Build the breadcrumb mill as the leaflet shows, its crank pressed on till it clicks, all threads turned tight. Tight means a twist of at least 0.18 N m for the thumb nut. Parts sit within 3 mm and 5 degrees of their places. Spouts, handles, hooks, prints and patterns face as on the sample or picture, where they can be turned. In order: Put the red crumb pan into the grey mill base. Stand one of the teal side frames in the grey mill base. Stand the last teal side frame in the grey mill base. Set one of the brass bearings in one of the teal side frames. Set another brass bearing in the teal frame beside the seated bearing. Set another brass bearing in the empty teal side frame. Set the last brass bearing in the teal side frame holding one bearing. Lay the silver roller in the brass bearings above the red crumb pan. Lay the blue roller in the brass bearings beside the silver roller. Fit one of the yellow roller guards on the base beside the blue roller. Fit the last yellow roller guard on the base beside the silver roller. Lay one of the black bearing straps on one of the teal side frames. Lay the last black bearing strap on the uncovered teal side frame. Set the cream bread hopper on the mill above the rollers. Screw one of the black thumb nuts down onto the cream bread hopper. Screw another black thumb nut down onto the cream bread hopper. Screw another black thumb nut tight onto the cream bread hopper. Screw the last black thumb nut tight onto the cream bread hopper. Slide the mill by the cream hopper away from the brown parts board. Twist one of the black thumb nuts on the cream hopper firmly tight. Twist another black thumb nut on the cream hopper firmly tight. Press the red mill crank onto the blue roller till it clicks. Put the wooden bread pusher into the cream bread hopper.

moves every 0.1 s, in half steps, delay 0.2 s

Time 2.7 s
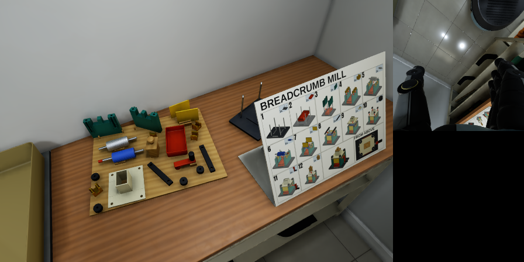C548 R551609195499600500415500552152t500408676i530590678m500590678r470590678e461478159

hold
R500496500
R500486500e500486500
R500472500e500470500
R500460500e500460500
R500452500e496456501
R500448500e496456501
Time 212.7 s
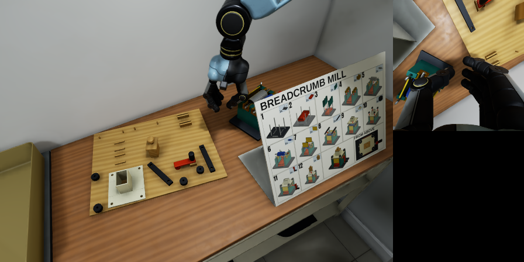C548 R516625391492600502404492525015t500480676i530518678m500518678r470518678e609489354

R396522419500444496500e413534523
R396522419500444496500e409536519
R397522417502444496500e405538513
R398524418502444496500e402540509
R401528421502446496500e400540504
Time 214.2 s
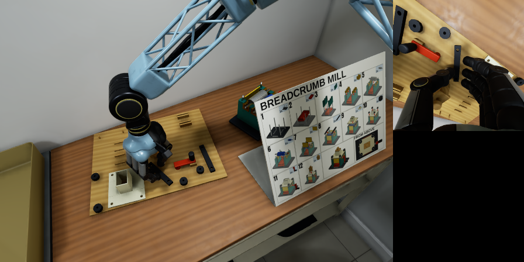C548 R461646347501600500430501428015t500480676i530518678m500518678r470518678e556513361

hold
Rt500497500i500504500m500503500r500503500
R500502500t500493500i500507500m500507500r500507500
Rt500493500i500507500m500507500r500507500
R500504500
R502510501
R502518501498500499500
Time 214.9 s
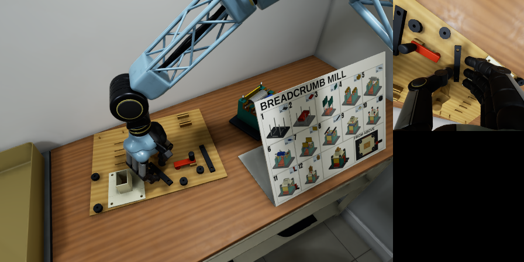C548 R461646347500600500430501429025t500475676i530523678m500523678r470523678e556513361

R501528503
R501532503e497524507
R500526500
R501516498
hold
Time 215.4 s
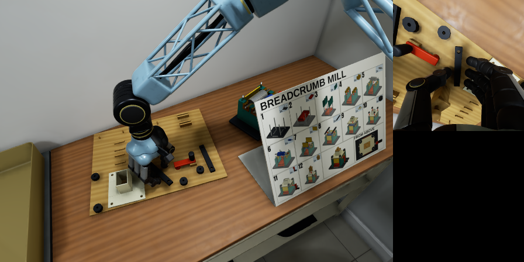C548 R461652348501600499430500429030t500473676i530525678m500525678r470525678e555517362

hold
hold
R500502500
R499504502502500501500
R499504502
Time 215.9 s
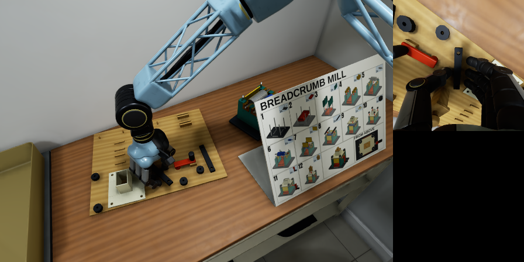C548 R462654348501600500430500429030t500473676i530525678m500525678r470525678e555519363

R500504500
R500506500
R500500500i500501500
Rm500501500r500501500
hold
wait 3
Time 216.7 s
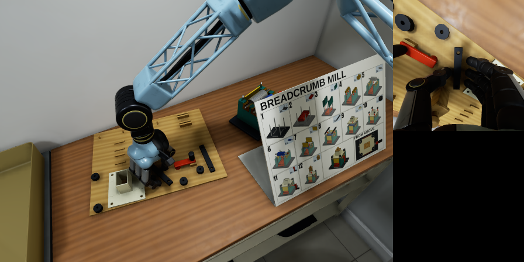C548 R461654348500600500430500429030t500472676i530525678m500526678r470526678e554519363

Rt500502500i500498500m500498500r500498500
R502500501t500505500i500495500m500495500r500495500
hold
Rt500505500i500495500m500495500r500495500
Rt500505500i500495500m500495500r500495500
Rt500505500i500495500m500495500r500495500
Rt500505500i500495500m500495500r500495500
Rt500505500i500495500m500495500r500495500
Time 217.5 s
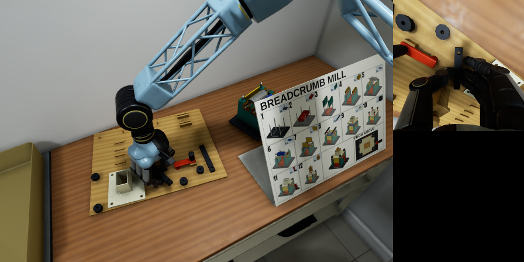C548 R461654348500600500430501429017t500479676i530519678m500519678r470519678e554519363

Rt500499500i500499500m500495500r500498500
Rt500504498i500498499m500498499r500498499
Rt500506498
Rt500508498i500497499m500498499r500497499
Rt500507498
Rm500497499
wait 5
R500490500
R500478500
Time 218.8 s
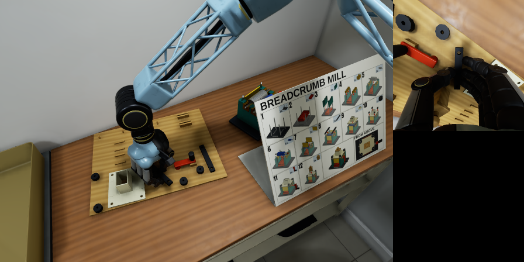C548 R461654348500600500430501429012t500481676i530516678m500516678r470516678e554519363

R502456501
R507434503e527462494
R520414513t500503499i500498499m500498499r500498499e546448494
R540406524t500498501i500500501m500500501r500499500e567438492
R547424527500502500500t500501502i500497501m500497501r500496501e564450493
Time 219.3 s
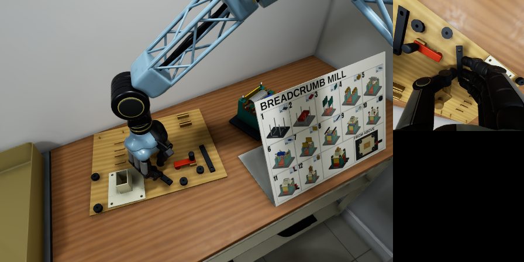C548 R463641349500600501430501429004t500486674i530513677m500513677r470513678e560510361

R528464517i500497501m500497501r500497501e536480498
R508494506498500499500t500503501i500495500m500495500r500496500e509496500
Rt500505500i500495500m500495500r500496500
Rt500504498i500497499m500497499r500497499
R500500500t500510496i500495498m500495498r500494498
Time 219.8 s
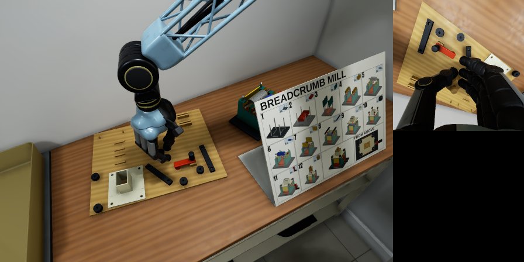C548 R469631353500600500430500429000t500487676i530510678m500510678r470510678e569503360

Rt500508496i500496498m500495498
Rt500503499i500499500m500497499r500499500
Rt500501500m500497499
Rt500500501i500504502m500498500r500504502
Rt500488505i500525507m500514505r500522506
Rt500462510i500555508m500543508r500555508
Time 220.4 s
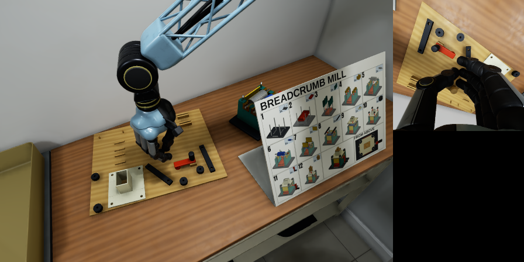C548 R469631353500600500430500429000t500490675i530505677m500510679r470505677e569503360

Rt500434505i500594492m500556505r500595492
Rt500431497i500590479m500558498r500592479
Rt500449492m500539494
Rt500471491i500528483m500529492
Rt500486495i500510492r500514490
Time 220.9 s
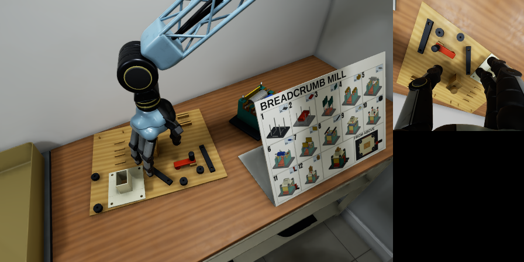C548 R469631353500600500430500429101t500437685i530591679m500562686r470590678e569503360

Rt500493497i500509493r500509493
R500500500500498500500t500498499i500507494m500501499r500507494
R498500499498494499500t500504499m500495499
R496498498498486499500t500508500m500491500
R495498498497472497500t500510499m500490499
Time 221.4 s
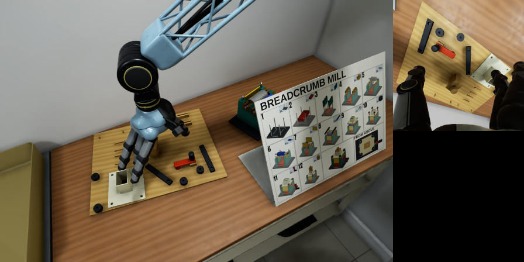C548 R469631353500600500430500429152t500409676i530622659m500590678r470623659e569503360

R493498495496460494500t500510499m500490500
R492498494495448491500t500508499m500496500e487528510
R490498493495440491500t500500499m500496500e483534510
R487498494496434489500t500499500e473530506
R486498492497432488500t500501500e466526503
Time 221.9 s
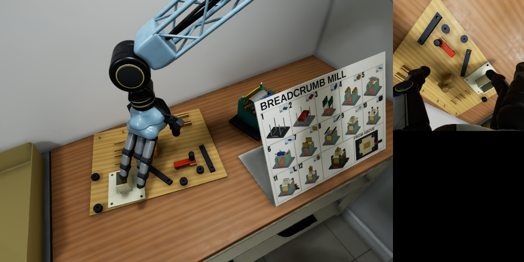C548 R468630352505600497455500411131t500422676i530624657m500576678r470624657e567507362

R485498489499432488500t500501500m500498500
R487498490500434489500t500506501i500497502m500490501r500497503
R487498490503434488500t500501500i500501499m500501500r500501500e462508492
R488498493503434488500t500501500i500501499m500502500
R489498491504438491500r500501499
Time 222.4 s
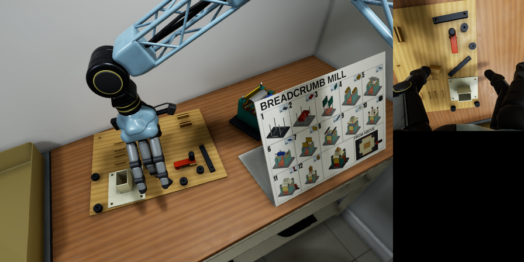C548 R465630350515599501516498401126t500423676i530624658m500572678r470624657e558513362

R492496492504446491500e474496489
R492498492505458493500e482498492
R495506496504472495500e486502496
R499520497503484497500
R499530497501492498500
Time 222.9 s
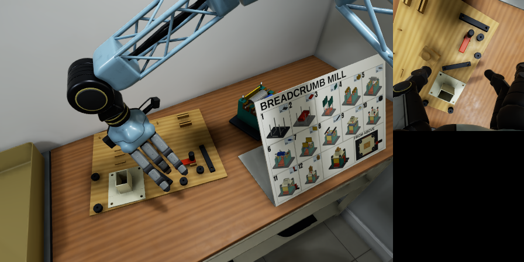C548 R462629348520597515567498425126t500424676i530624657m500573678r470624657e550514360

R498528499
R500518500
hold
hold
R500500500
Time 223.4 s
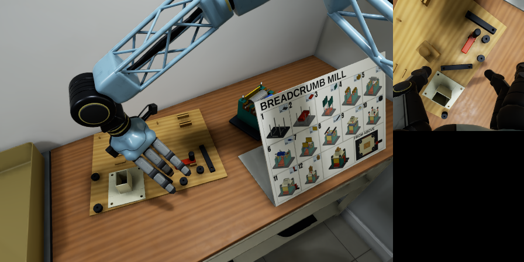C548 R462635348521596517570497429126t500424676i530624657m500573678r470624657e548517360

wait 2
R498508499500496500500
R498518499500492500500
R498534499e493526506
R498546499500496500500
R498554499
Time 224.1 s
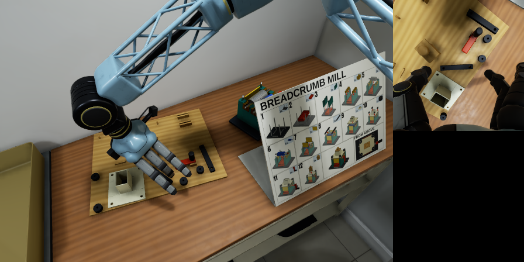C548 R461637348520596517572497431126t500424676i530624657m500573678r470624657e548518360

R498554499
R500546500e493530506
R502536501e498526505
R502524501e498518504
R501514498
